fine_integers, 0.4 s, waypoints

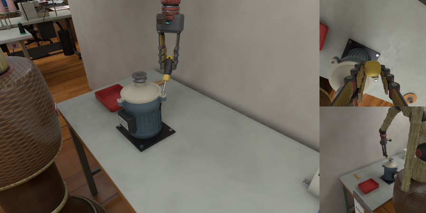R 642 -80 281, -12 -11 -99, 68 -73 0, 32. Base. Camera 278 -806 623, 33 76 -55, 90 -43 -5
64237,-7964,28111,28553,11261,-2370,3154,0,0,0

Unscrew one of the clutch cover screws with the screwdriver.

60929,-11167,30854,28154,11133,-3701,0,6,-3,0
